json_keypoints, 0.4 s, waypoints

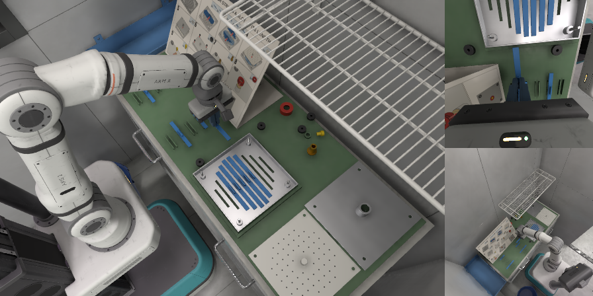R 481 9 86, 0 1 -100, -100 0 0, 3. Base. Camera 262 -434 868, 21 41 -89, 80 -60 -9
{"arm": {"points": [480.9, 6.9, 205.9, 492.4, 8.6, 85.9, 469.7, 8.5, 85.9]}, "base": [0.0, 0.0, 0.000]}

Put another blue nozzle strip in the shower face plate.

{"arm": {"points": [489.7, -138.2, 204.9, 499.9, -137.4, 84.9, 479.9, -137.5, 84.9]}}
